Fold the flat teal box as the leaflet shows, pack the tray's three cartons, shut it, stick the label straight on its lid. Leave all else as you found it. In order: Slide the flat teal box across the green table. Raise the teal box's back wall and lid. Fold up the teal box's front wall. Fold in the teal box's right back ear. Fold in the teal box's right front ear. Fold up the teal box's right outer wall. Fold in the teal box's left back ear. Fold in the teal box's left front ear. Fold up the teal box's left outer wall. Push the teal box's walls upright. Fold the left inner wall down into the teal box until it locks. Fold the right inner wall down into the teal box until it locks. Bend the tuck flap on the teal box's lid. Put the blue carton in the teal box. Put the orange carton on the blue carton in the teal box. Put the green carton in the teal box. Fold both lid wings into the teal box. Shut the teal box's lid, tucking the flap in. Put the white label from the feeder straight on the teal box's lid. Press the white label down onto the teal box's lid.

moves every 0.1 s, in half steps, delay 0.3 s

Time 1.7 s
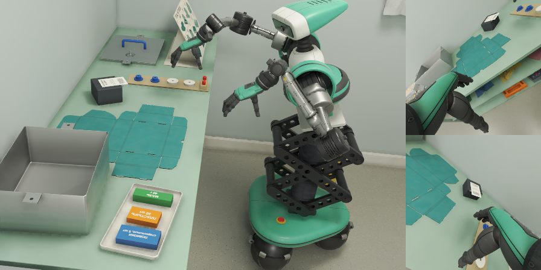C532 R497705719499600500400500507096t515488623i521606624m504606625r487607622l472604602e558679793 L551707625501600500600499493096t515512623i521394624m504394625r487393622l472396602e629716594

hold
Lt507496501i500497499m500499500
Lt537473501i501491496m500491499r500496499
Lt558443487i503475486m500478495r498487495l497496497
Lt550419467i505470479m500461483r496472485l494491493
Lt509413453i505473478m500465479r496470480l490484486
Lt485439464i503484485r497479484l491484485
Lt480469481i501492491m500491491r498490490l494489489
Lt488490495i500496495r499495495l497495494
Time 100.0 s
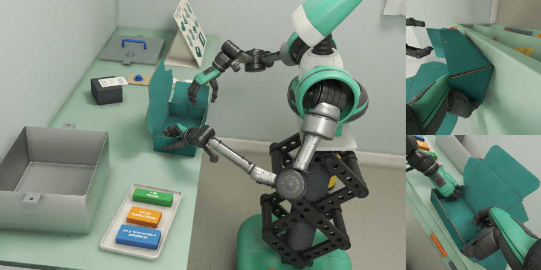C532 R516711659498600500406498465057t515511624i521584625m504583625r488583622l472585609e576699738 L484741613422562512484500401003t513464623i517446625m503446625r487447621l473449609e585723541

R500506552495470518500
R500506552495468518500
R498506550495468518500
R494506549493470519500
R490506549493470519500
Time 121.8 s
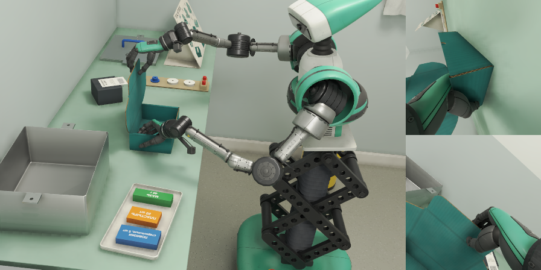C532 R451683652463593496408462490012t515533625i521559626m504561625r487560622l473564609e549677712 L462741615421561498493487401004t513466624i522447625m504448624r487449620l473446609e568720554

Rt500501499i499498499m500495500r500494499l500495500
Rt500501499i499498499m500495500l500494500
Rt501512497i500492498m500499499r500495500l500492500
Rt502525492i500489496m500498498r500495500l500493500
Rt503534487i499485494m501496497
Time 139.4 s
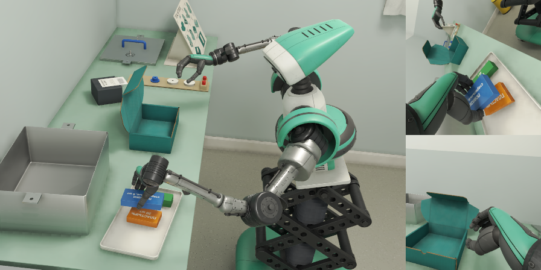C532 R496701681451571449413454520025t514527624i521567625m505567626r488568622l472569609e615677741 L472727528463593505487500401053t516487624i521419625m504419625r488420622l473423609e556718504

L500486612502498500500
L500486612
L500486612502498500500
L500486612502498500500
L502486613500498500500
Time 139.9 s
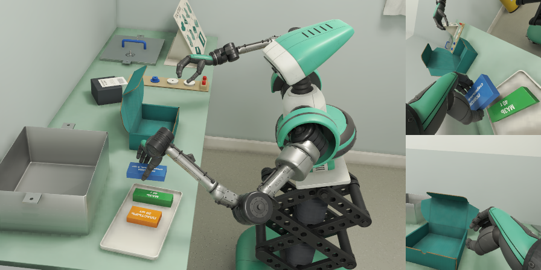C532 R496701681451571449413454520025t514527624i521567625m505567626r488568622l472569609e615677741 L472724558463593504489500401053t516487624i521419625m504419625r488420622l473423609e550722511

L502486613500498500500
L500486612
L502488613502498500500
L502492613
L502496613
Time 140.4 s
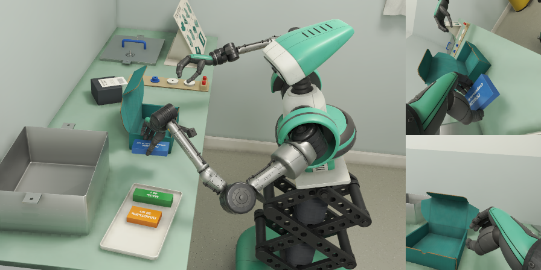C532 R496701681451571449413454520025t514527624i521567625m505567626r488568622l472569609e615677741 L472720587463593503491500400053t516487624i521419625m504419625r488420622l473423609e540723524

L503498611
L504500611
L504502613
L504502613
L504500611
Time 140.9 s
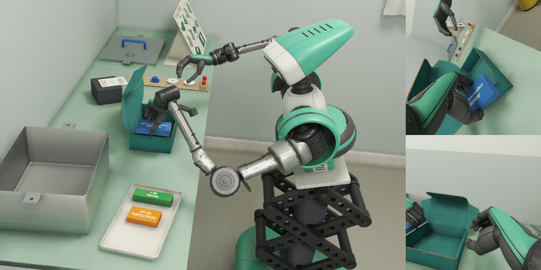C532 R496701681451571449413454520025t514527624i521567625m505567626r488568622l472569609e615677741 L472720617463593503492500400053t516487624i521419625m504419625r488420622l473423609e531721542

L503500607
L503500588
L502502564500500502500
L502500533
hold
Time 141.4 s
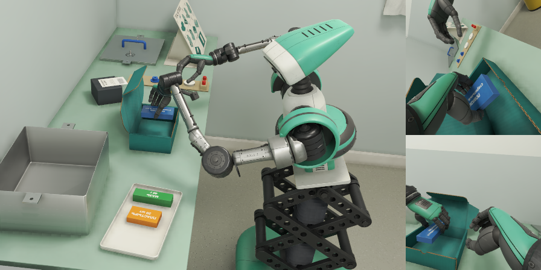C532 R496701681451571449413454520025t514527624i521567625m505567626r488568622l472569609e615677741 L473720645463593503492500400053t516487624i521419625m504419625r488420622l473423609e527716561

hold
L500500498502500500500t499488499m501504500r499502499
L498502500
L494518501
L492536500
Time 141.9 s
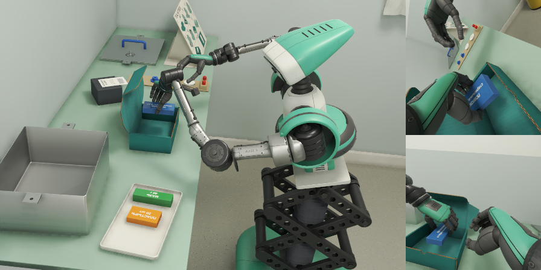C532 R496701681451571449413454520025t514527624i521567625m505567626r488568622l472569609e615677741 L473720649463593503492500400053t516487624i521419625m504419625r487420622l473423609e527715564

L494554499
L496564499
L498566500e511528486
L500562500
L502546500
